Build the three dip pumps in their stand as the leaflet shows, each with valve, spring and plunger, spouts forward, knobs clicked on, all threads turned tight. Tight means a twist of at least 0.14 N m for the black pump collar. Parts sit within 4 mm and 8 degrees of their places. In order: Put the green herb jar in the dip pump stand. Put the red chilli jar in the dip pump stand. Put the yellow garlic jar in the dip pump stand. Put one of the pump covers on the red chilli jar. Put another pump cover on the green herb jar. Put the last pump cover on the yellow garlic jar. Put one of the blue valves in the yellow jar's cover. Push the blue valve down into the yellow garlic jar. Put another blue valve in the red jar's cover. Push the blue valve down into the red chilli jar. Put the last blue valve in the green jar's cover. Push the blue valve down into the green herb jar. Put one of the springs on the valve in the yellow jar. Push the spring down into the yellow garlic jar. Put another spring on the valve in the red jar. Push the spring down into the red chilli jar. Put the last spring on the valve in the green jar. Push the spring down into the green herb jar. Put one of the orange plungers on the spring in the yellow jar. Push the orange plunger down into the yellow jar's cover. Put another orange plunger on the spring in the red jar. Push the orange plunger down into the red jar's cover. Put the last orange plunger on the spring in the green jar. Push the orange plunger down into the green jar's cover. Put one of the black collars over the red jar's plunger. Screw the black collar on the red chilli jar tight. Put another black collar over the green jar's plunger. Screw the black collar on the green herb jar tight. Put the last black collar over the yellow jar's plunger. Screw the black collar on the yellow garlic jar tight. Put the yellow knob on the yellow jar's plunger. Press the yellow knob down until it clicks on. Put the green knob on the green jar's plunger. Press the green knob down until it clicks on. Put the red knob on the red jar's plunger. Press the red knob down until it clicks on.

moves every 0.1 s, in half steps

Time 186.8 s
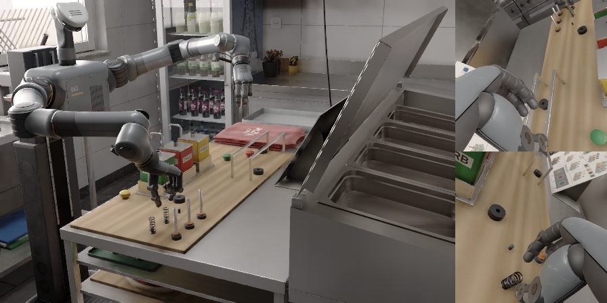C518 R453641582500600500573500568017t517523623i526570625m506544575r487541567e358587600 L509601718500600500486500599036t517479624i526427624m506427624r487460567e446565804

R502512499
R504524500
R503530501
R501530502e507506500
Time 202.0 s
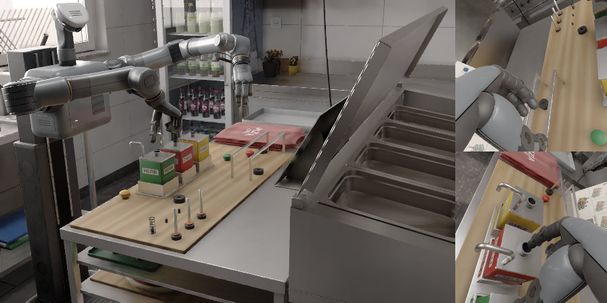C518 R446618658491599492572512568058t517496624i528597625m506543574r487540567e356571601 L509601717500600500486500599036t517479624i526427624m506427624r487460567e446565804

R498496480t500502500i500499500
R498492457t499508500i499493500
R498488428502500499500t500511500i499489500
R499484406502500496500t500511500i499490500
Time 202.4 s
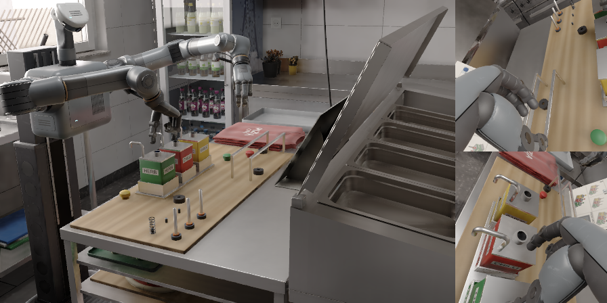C518 R446617649492599492572511568048t517502624i528591625m506543574r487540567e352570600 L509601718500600500486500599036t517479624i526427624m506427624r487460567e446565804

R499484394t500510500i499490500
R497486391502500496500t500510500i499490500
R497490391t500510500i499490500e476496498
R498492393502502499500t500509500i499489500e486496499
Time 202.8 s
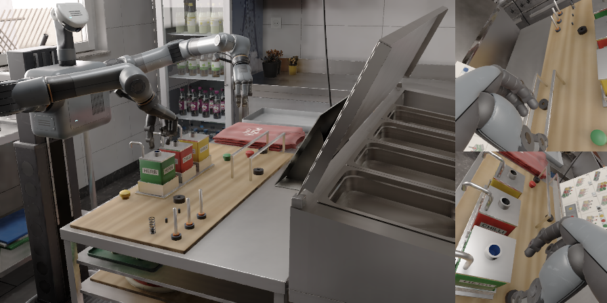C518 R445614626494600495572508569030t517514624i526578625m506543574r487540567e345570599 L509601717500600500486500599036t517479624i526427624m506427624r487460567e446565804

R497496391502502499500t500507500i500494500e493500500
R499502390502500496500t500497499i500497499
R499508390t500503499i499492498m500500499r500500499
R498516393501500497500t500503500i500498500m500500501r500499500
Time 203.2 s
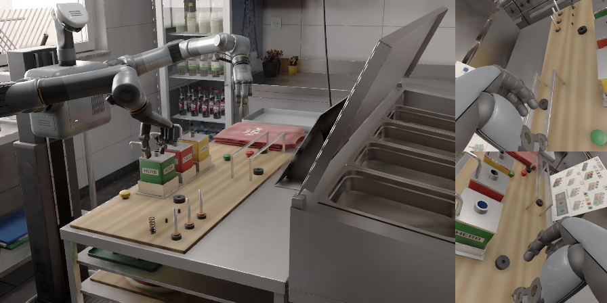C518 R445614602496600497573505568023t517518623i526571625m506543574r487540567e345572598 L509601717500600500486500599036t517479624i526427624m506427624r487460567e446565804

R498534400501500497500t500503500i500497500m500501500r500500499
R498548404501500497500t500507499i499495499m500500498r500500498
R498558409501500497500t499500500i500501500m500501500r500500501
R499566413501502497500t500501500m500500501r500500501
